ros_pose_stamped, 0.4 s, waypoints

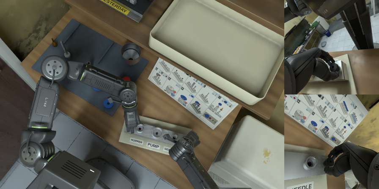R 493 -209 93, -1 0 -100, 98 -20 -1, 28, tips 13 18 104, 21 59 105, 5 60 106, -9 36 47, -18 35 43. L 390 39 93, 0 1 -100, 67 75 1, 28, tips 13 -19 105, 19 -59 105, 4 -60 105, -8 -36 48, -18 -35 44. Base. Camera 182 -125 1251, 29 17 -94, 60 -79 5
right_pose: {position: {x: 0.4929, y: -0.2091, z: 0.0927}, orientation: {x: -0.775, y: -0.631, z: 0.003, w: 0.005}}
right_gripper: {position: 0.0284}
right_thumb: {thumb_x: 0.0128, thumb_y: 0.0182, thumb_z: 0.1040}
right_index: {index_x: 0.0205, index_y: 0.0588, index_z: 0.1052}
right_middle: {middle_x: 0.0053, middle_y: 0.0596, middle_z: 0.1056}
right_ring: {ring_x: -0.0089, ring_y: 0.0360, ring_z: 0.0469}
right_little: {little_x: -0.0184, little_y: 0.0348, little_z: 0.0426}
left_pose: {position: {x: 0.3903, y: 0.0387, z: 0.0929}, orientation: {x: 0.357, y: 0.934, z: 0.004, w: 0.001}}
left_gripper: {position: 0.0278}
left_thumb: {thumb_x: 0.0126, thumb_y: -0.0194, thumb_z: 0.1045}
left_index: {index_x: 0.0193, index_y: -0.0595, index_z: 0.1053}
left_middle: {middle_x: 0.0043, middle_y: -0.0602, middle_z: 0.1054}
left_ring: {ring_x: -0.0084, ring_y: -0.0358, ring_z: 0.0476}
left_little: {little_x: -0.0185, little_y: -0.0355, little_z: 0.0435}
base: {forward: 0.0000, left: 0.0000, turn_left: 0.000}

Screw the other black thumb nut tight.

right_pose: {position: {x: 0.4932, y: -0.2122, z: 0.0940}, orientation: {x: -0.435, y: -0.900, z: -0.001, w: 0.001}}
right_gripper: {position: 0.0309}
right_thumb: {thumb_x: 0.0127, thumb_y: 0.0178, thumb_z: 0.1043}
right_index: {index_x: 0.0205, index_y: 0.0591, index_z: 0.1052}
right_middle: {middle_x: 0.0053, middle_y: 0.0611, middle_z: 0.1056}
right_ring: {ring_x: -0.0088, ring_y: 0.0348, ring_z: 0.0531}
right_little: {little_x: -0.0180, little_y: 0.0333, little_z: 0.0462}
left_pose: {position: {x: 0.3903, y: 0.0392, z: 0.0932}, orientation: {x: -0.072, y: 0.997, z: 0.003, w: 0.000}}
left_gripper: {position: 0.0306}
left_thumb: {thumb_x: 0.0128, thumb_y: -0.0175, thumb_z: 0.1045}
left_index: {index_x: 0.0192, index_y: -0.0610, index_z: 0.1053}
left_middle: {middle_x: 0.0053, middle_y: -0.0613, middle_z: 0.1054}
left_ring: {ring_x: -0.0083, ring_y: -0.0328, ring_z: 0.0536}
left_little: {little_x: -0.0177, little_y: -0.0326, little_z: 0.0490}
base: {forward: -0.0002, left: 0.0002, turn_left: 0.000}
